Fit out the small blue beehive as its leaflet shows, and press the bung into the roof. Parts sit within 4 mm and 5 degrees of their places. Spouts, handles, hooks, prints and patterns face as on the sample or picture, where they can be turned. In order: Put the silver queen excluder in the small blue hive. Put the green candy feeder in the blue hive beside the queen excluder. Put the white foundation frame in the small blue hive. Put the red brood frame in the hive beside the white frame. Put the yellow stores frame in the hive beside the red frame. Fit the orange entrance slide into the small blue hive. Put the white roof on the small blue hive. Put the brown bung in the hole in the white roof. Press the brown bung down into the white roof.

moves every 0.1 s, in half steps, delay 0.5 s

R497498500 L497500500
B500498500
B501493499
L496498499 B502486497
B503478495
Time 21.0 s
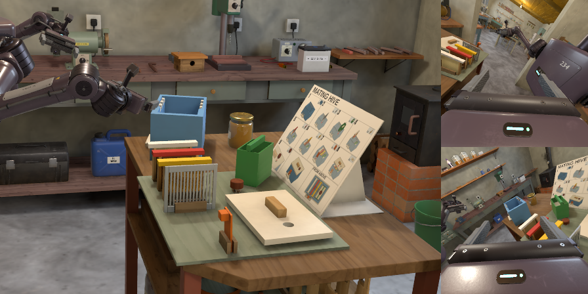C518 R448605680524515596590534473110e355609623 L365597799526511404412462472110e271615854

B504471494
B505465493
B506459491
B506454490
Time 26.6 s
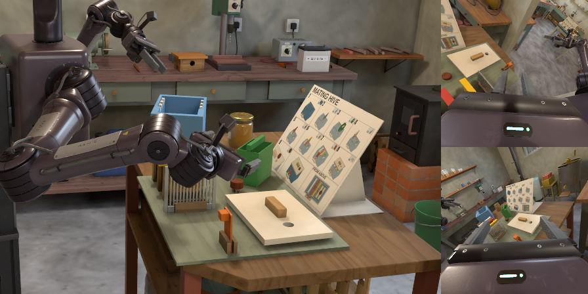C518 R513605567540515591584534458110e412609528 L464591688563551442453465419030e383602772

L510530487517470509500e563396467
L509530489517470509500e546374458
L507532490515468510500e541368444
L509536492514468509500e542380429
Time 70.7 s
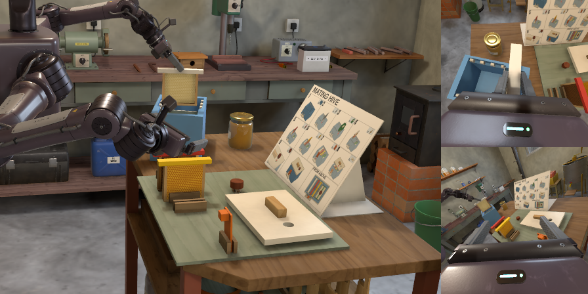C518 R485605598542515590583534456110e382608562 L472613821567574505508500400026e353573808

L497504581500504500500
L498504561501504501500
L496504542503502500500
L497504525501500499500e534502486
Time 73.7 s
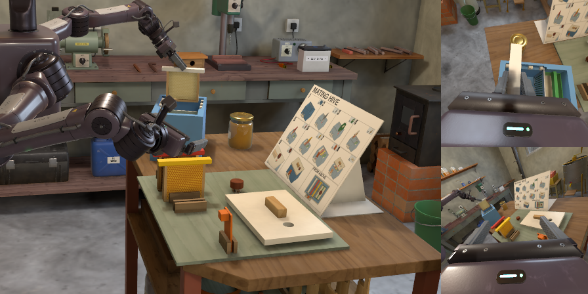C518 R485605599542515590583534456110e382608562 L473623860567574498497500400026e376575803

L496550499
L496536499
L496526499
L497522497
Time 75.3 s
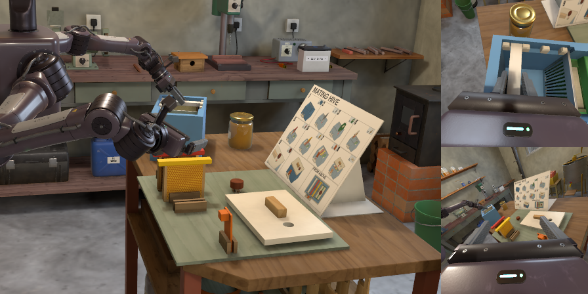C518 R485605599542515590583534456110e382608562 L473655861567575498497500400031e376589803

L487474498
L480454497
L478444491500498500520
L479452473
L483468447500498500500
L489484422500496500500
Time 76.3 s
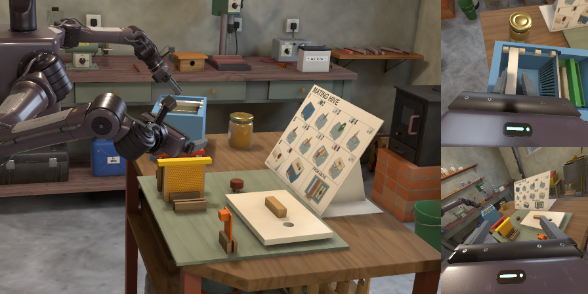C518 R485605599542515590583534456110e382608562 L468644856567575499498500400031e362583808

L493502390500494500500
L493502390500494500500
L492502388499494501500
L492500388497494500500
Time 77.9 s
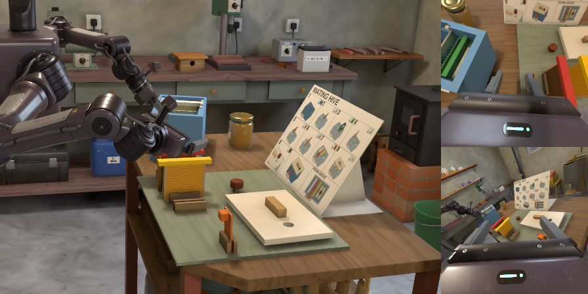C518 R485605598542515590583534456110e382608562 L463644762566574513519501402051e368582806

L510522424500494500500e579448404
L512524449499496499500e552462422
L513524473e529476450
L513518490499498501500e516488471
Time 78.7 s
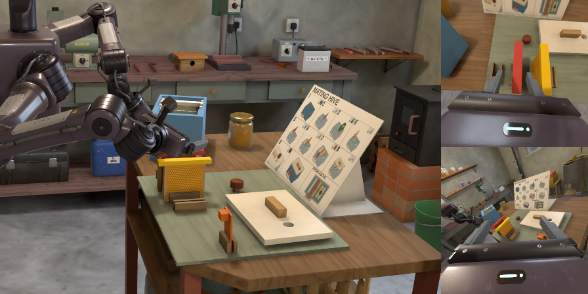C518 R485605598542515590583534456110e382608562 L465650724565574519528500404051e407564774

L499500501
hold
hold
L496500501
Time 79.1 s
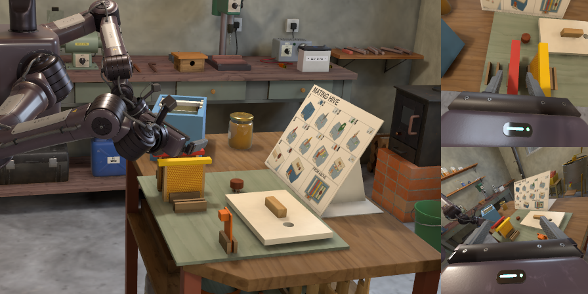C518 R485605599542515590583534456110e382608562 L467653723564574519529500404051e408563772

hold
hold
hold
L497498503
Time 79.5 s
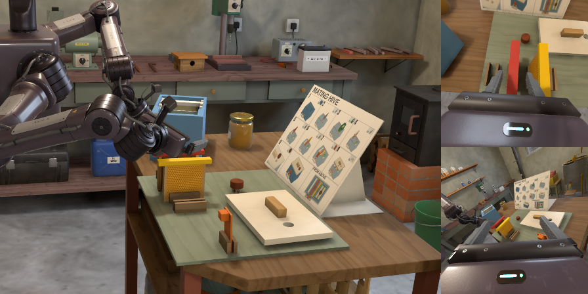C518 R485605598542515590583534456110e382608562 L468653723564574519529500404051e408563772

L499498504
hold
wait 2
L501506501
L508514506
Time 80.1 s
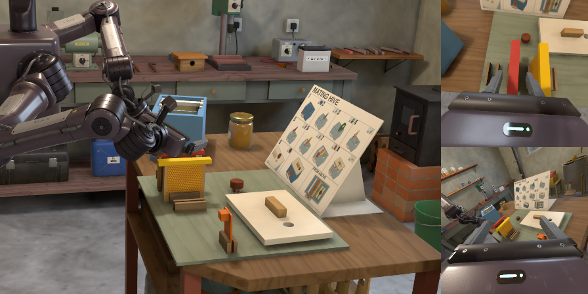C518 R485605598542515590583534456110e382608562 L468653724564574519529500404051e408563772

L517524509
L527530510499500499487
L527532510
L522528509
L517522506
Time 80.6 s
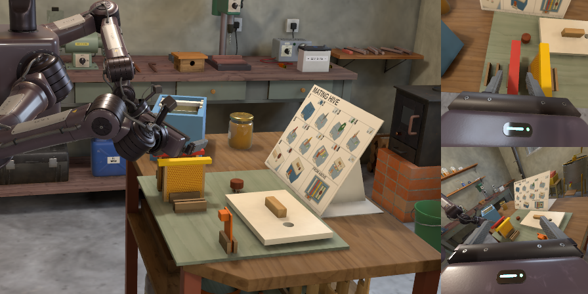C518 R485605598542515590583534456110e382608562 L469655724564575519529500404051e408564772

L511514503
L504506501
hold
hold
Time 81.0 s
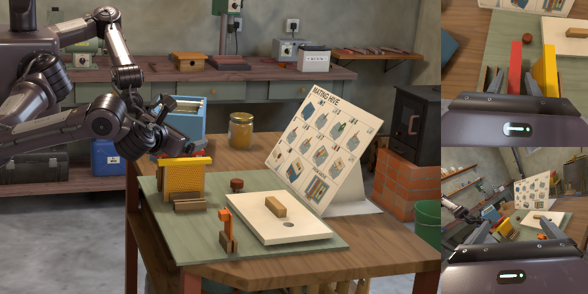C518 R485605598542515590583534456110e382608562 L475662726564574519529500404038e410569773

L497498503500500500462
hold
hold
hold
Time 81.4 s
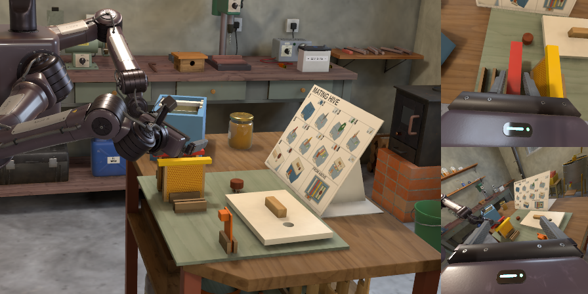C518 R485605598542515590583534456110e382608562 L477664727564574519529500404038e410570773

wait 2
L496496501
L496488501
L497474500
L497452500
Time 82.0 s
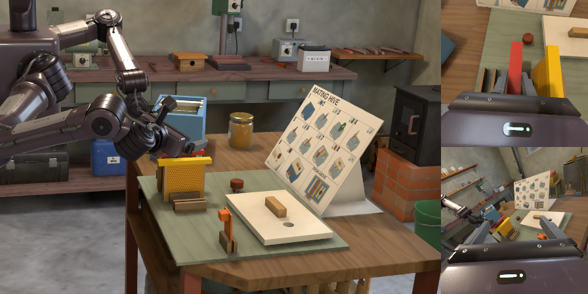C518 R485605598542515590583534456110e382608562 L477664727564574519529500404027e410570773

L497428500501500499500e486458500
L497414500e482452501
L496406501e476450504
L497402506e470452509
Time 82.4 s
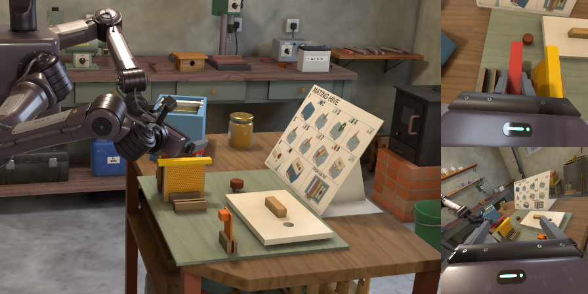C518 R485605598542515590583534456110e382608562 L477662727564575519529500404026e410569773

L497404514500502500500e466456514
L497408528e457462525
L496412545500502500500e447468534
L495426564500504500500
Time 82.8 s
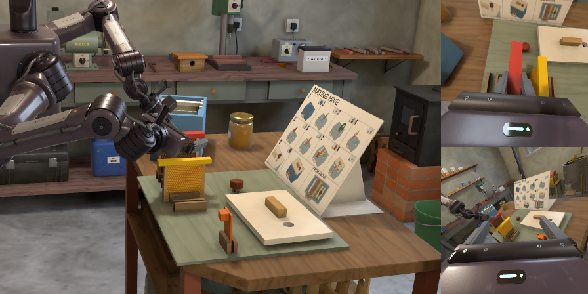C518 R485605598542515590583534456110e382608562 L477644727564574519528500404026e405559774

L494442581500506497500
L494464595500508497500
L493480602500508500500
L493490605500508500500
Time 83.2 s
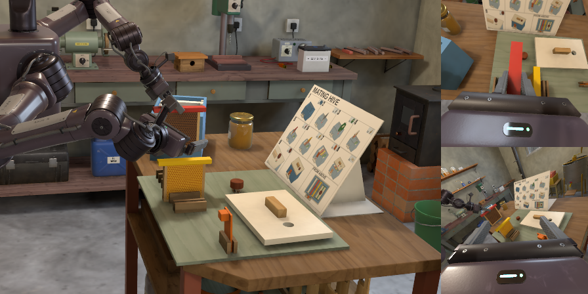C518 R485605598542515590583534456110e382608562 L477624732564575518527500404026e395550780

L493496605500506500500e431528544
L493498605500506500500e434528536
L493496605501508499500e439530529
L493498605501508499500e443530524
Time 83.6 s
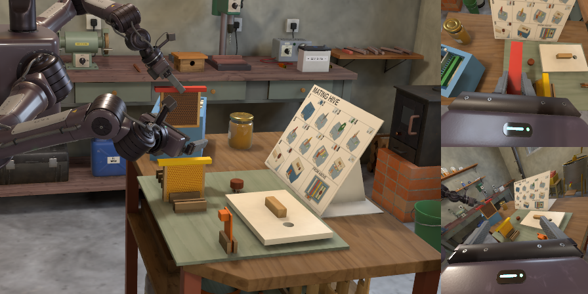C518 R485605599542515590583534456110e382608562 L476615752565574515522500402026e379553794

L493498605499508499500e453526518
L493498605500508500500
L494496606501508499500
L493498605501506499500
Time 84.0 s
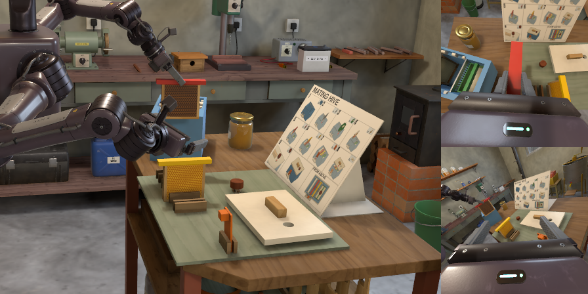C518 R485605598542515590583534456110e382608562 L475615775566574511516500401026e363560802

L493498605500506500500
L491498606500508500500
L493498605501508499500
L493498605501506499500e516498499
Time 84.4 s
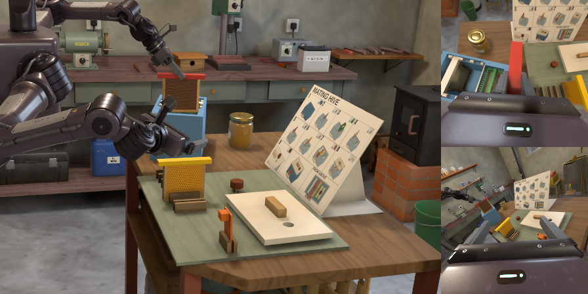C518 R485605598542515590583534456110e382608562 L474615798567574507510500400026e354565806

L493498602500506500500e526488495
L493498588500506500500e531492495
L494502575501506499500
L495506555
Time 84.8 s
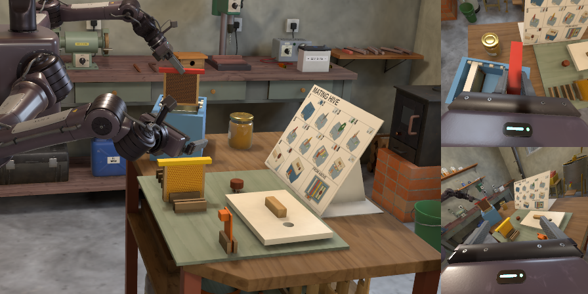C518 R485605599542515590583534456110e382608562 L473615822567574503504500400026e352568806

L495506538500502500500
L494506523
L496504513
L497504506
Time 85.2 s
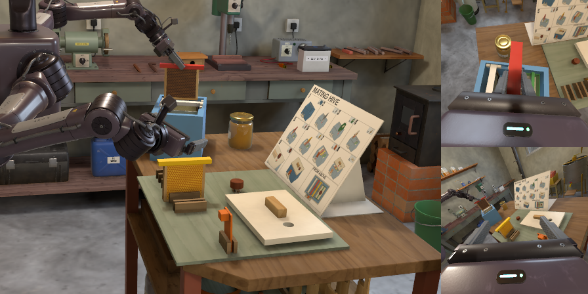C518 R485605599542515590583534456110e382608562 L472616842567574499499500400026e358567806

L497504503
L499504501
hold
hold
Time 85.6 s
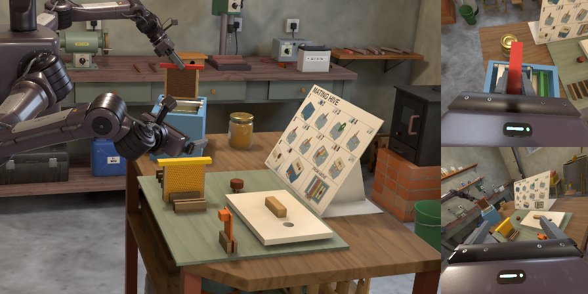C518 R485605599542515590583534456110e382608562 L472618848567574499498500400026e361567805

hold
hold
hold
L496498499500502500500
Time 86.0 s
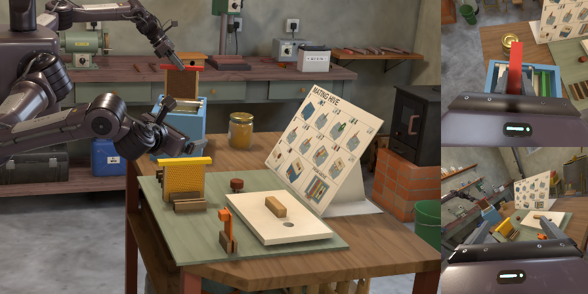C518 R485605599542515590583534456110e382608562 L472619849567574499498500400026e362568805

hold
L497496497
hold
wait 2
L499506499
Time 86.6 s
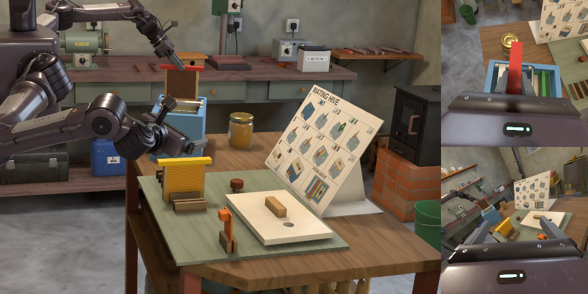C518 R485605599542515590583534456110e382608562 L472619849567574498497500400026e362568805

L500514500
L500524500500498500500
L497532500
L497550500
L496564501
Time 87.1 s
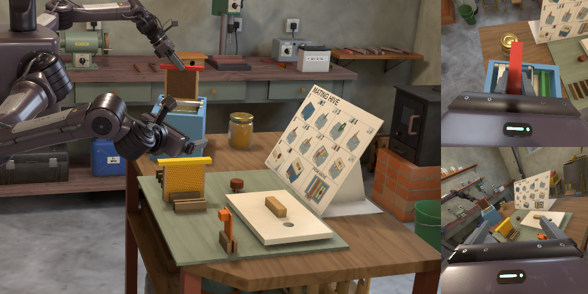C518 R485605599542515590583534456110e382608562 L472619848567574498497500400026e362568805

L496574499
L497576500
L497572500
L497566500
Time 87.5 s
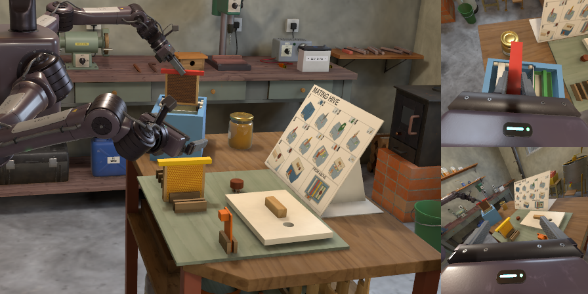C518 R485605599542515590583534456110e382608562 L473625848567574499498500400026e362571806

L497550497
L497536497
L496526499
L496524499
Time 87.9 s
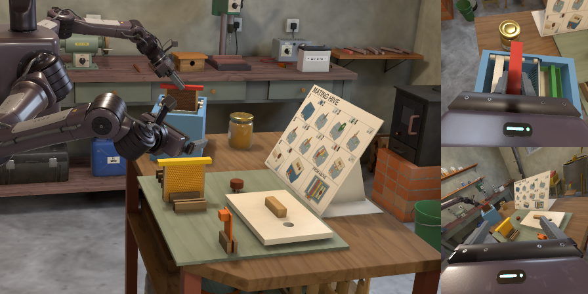C518 R485605599542515590583534456110e382608562 L472642849567575499498500400026e363578807

L497518500
L497516500500500500510
L497508500500500500504
hold
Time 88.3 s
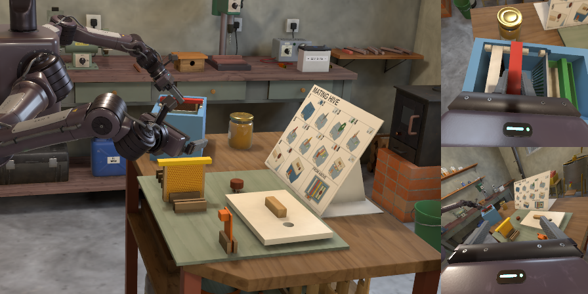C518 R485605599542515590583534456110e382608562 L472653848567575499498500400026e363582807

hold
hold
hold
hold
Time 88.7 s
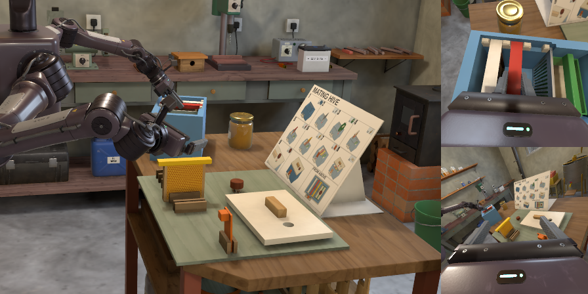C518 R485605599542515590583534456110e382608562 L472657848567575499498500400026e364584807

hold
L494488500
L490474498
L483456497
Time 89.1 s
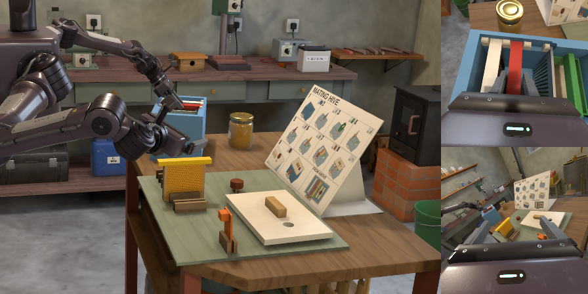C518 R485605599542515590583534456110e382608562 L472657848567575499498500400030e364584807

L476446493500500500521
L479450476
L485466453500498500500
L493482426500496500500e463490502
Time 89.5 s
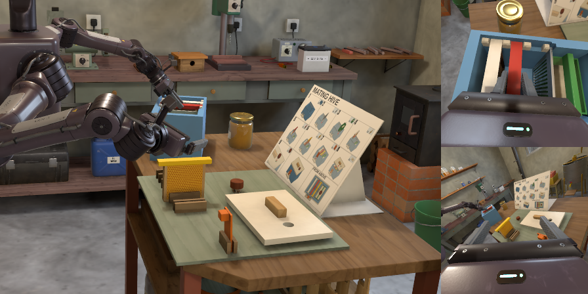C518 R485605599542515590583534456110e382608562 L472655848567575499498500400030e363583807

L496494407500494500500e467492501
L499498395500494500500
L499500392500494500500
L496498392499494499500
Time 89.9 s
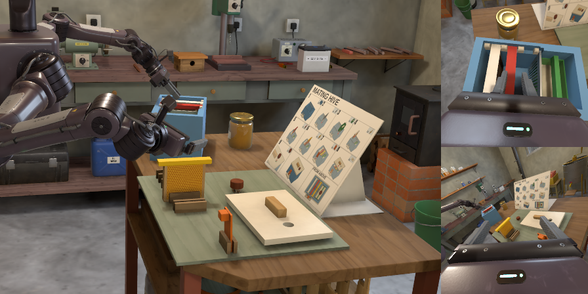C518 R485605599542515590583534456110e382608562 L468645843567575499499500400032e355579808

L496500392499494499500
L498500394500494500500
L498500391499494501500
L498500391499494501500e531484498
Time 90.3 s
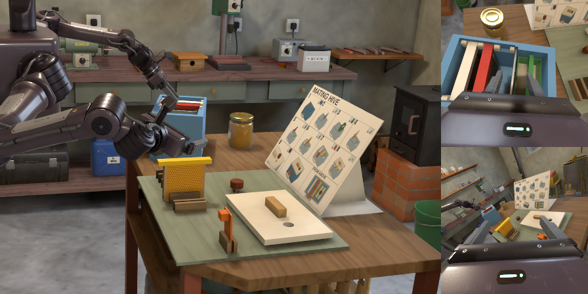C518 R485605598542515590583534456110e382608562 L468645821567575503504501400051e348578808

L498500394500494500500
L498498394500494500500
L496498392499494499500
L496500392500494500500
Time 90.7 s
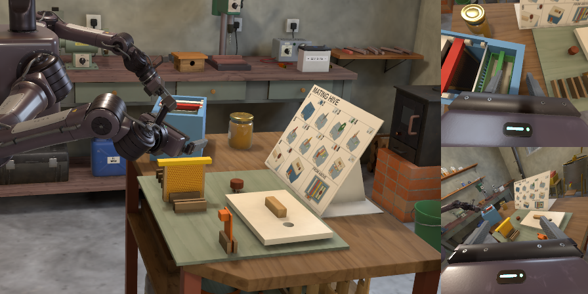C518 R485605598542515590583534456110e382608562 L467645797567574506509500400051e349579808

L498500394500494500500e585476476
L498500394500494500500e598474463
L496498395500492500500e603476454
L496498392e606478440
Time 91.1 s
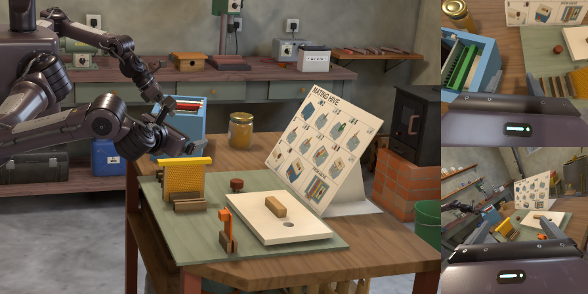C518 R485605598542515590583534456110e382608562 L467645773566574509514500401051e360575807

L496500392497494500500
L496500395497492500500
L496500395500492500500e598470394
L500502397500494500500e583448376
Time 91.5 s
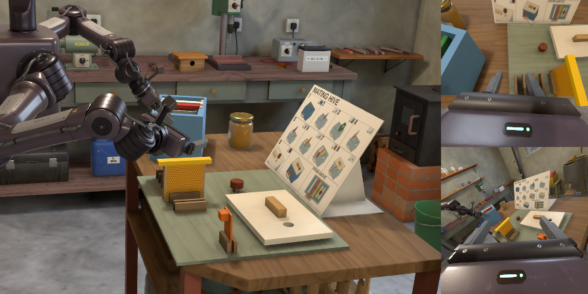C518 R485605598542515590583534455110e382608562 L467645750566574513518500402051e380570800

L503506400500494500500e563440367
L509514414500494500500e547460376
L513520429500494500500e536484399
L515524455e524502433
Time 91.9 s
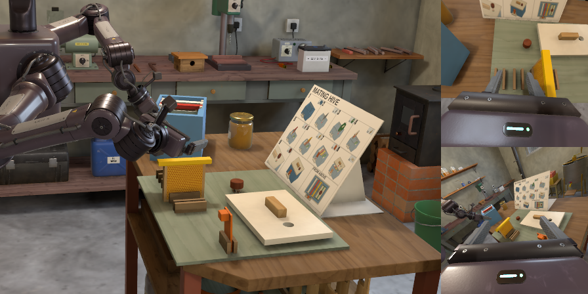C518 R485605598542515590583534455110e382608562 L467645729565574515522499403051e397568787

L516522479
L513518493
L509512497
L504506499
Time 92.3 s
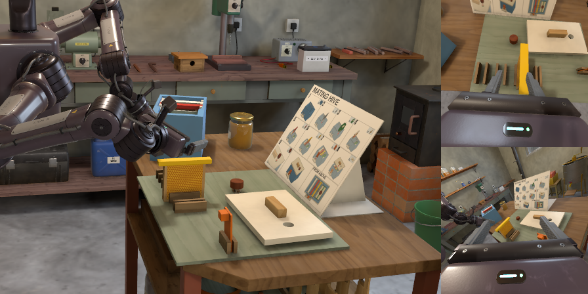C518 R485605598542515590583534456110e382608562 L470648706564574519528500404051e414556755

L500504500
L499502501
L500500503
L500500503
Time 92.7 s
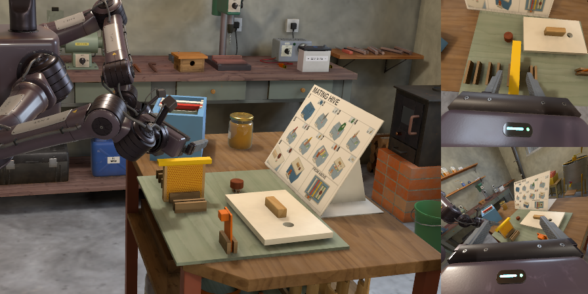C518 R485605599542515590583534456110e382608562 L473652703564574519528500404051e416559750

hold
hold
hold
L501504501
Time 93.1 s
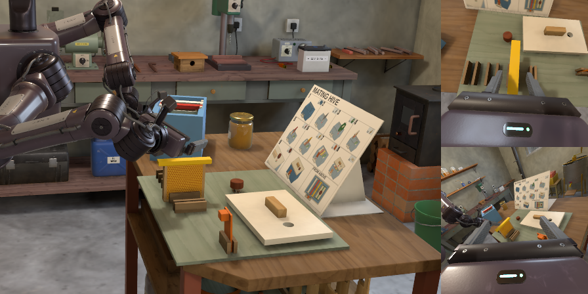C518 R485605598542515590583534456110e382608562 L474653703564574519528500404051e416559750

L507512504
L517522506
L524530507500500500487
L525532509
L522528509
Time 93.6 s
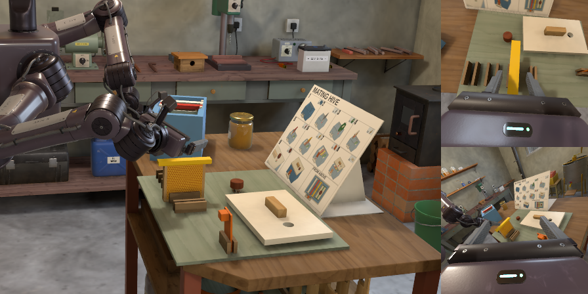C518 R485605598542515590583534456110e382608562 L475654703564574519528500404051e416560750

L515522507499500499500
L510514504
L504506504
hold
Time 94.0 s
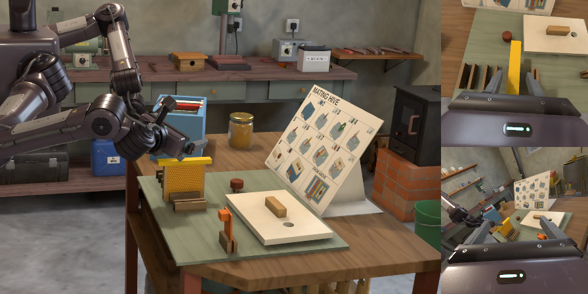C518 R485605598542515590583534456110e382608562 L480660705564574519528500404051e418564749

hold
L497498500500500500462
hold
hold
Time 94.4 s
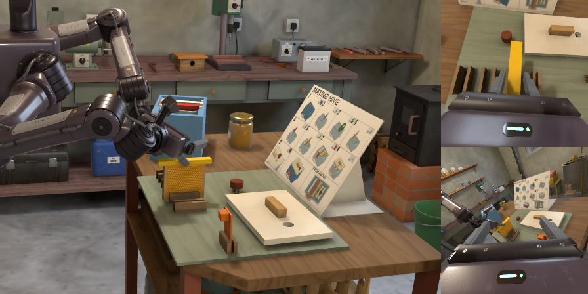C518 R485605598542515590583534456110e382608562 L483664706564574518528499404038e419567749

hold
L497496500
L496486501
L496472501
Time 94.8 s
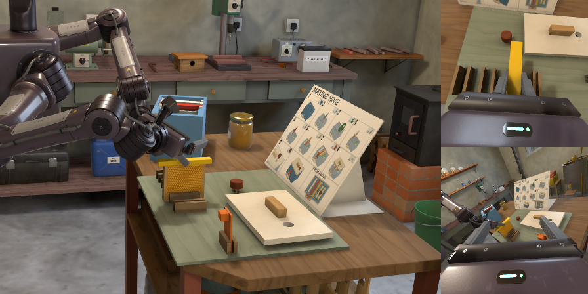C518 R485605598542515590583534456110e382608562 L483664706564574518528500404027e419567749

L499446501
L496422501e484458504
L497406503e479448507
L496400501e476450509
L497398508e471452514
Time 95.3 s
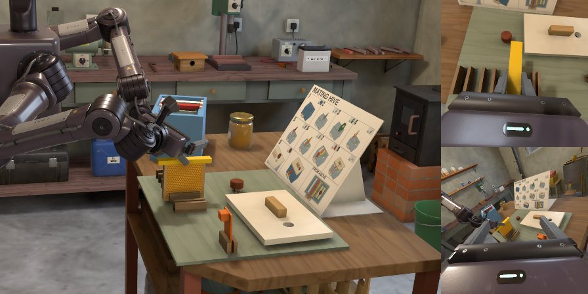C518 R485605598542515590583534456110e382608562 L483661706564574518528499404027e418565750

L495400518
L495406535501502499500
L493412554501504499500
L490430573499506499500
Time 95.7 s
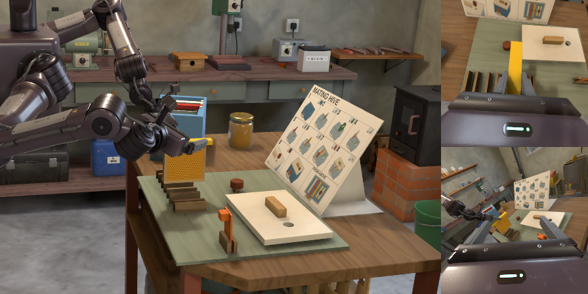C518 R485605598542515590583534456110e382608562 L483643706564575518528500404027e413555753

L490448590499506499500
L488470603500506500500e438498580
L487484607501506499500e435508577
L487492607501506499500e434520575
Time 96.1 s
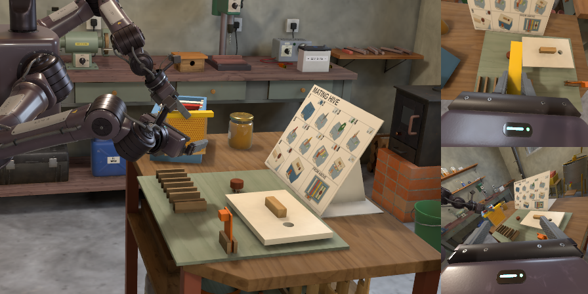C518 R485605598542515590583534456110e382608562 L482622713564574518526500404027e404546762

L487496607500508500500e431526570
L488496609500508500500
L488496609501506499500
L487498610501506499500
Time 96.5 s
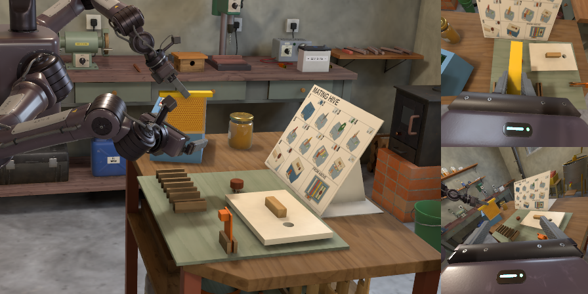C518 R485605599542515590583534456110e382608562 L481615734565574514522499402027e390545780

L487498610500508500500
L487498607500508500500e439530531
L487496607501506499500e446522522
L487496607501506499500
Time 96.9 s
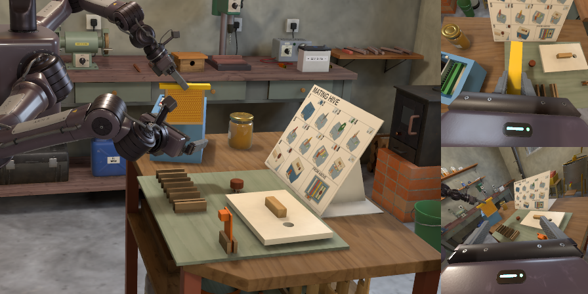C518 R485605598542515590583534456110e382608562 L479615758566574511516500401027e374552795

L487496610500508500500
L487496610500508500500
L487496610500506497500
L487498607500506497500
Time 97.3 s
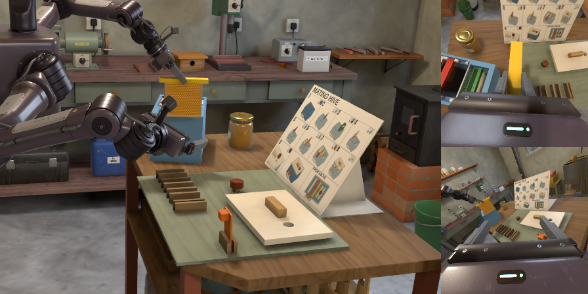C518 R485605599542515590583534456110e382608562 L476615782567574507511500401027e360559803

L487498607501508499500e499504501
L488498597503506500500e510496499
L490498585501504499500e518498499
L490504562500504500500
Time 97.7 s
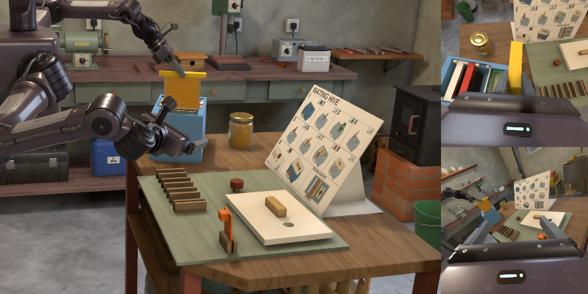C518 R485605598542515590583534456110e382608562 L474615807567574503505500400027e352564805

L492504544
L495504527501502499500
L495506515
L496504507
